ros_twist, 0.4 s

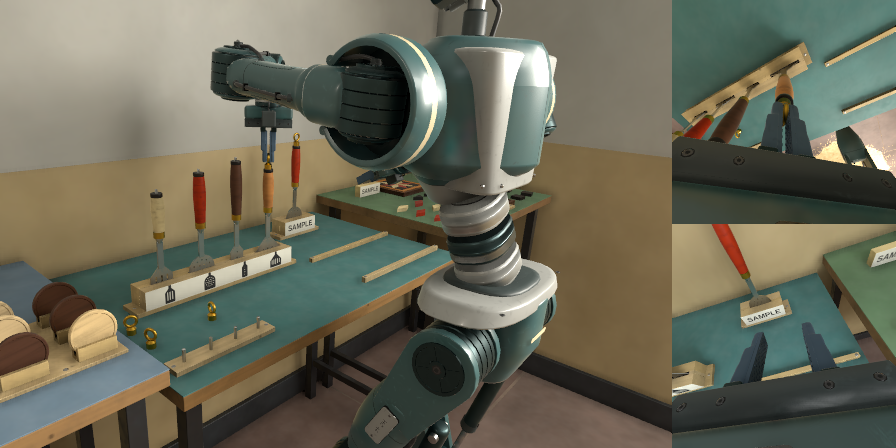R 474 -331 207, 87 -7 -50, -9 -100 0, 42. L 545 -22 289, 0 0 -100, -65 -76 0, 6. Base. Camera -373 782 502, 62 -72 -30, -75 -66 4

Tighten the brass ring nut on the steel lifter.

right_twist: {linear: {x: 0.000, y: 0.000, z: 0.000}, angular: {x: 0.00, y: 0.00, z: 0.00}}
right_gripper: {position: 0.042}
left_twist: {linear: {x: 0.000, y: 0.000, z: 0.001}, angular: {x: 0.00, y: 0.00, z: 0.08}}
left_gripper: {position: 0.039}
cmd_vel: {linear: {x: 0.000, y: 0.000}, angular: {z: 0.000}}
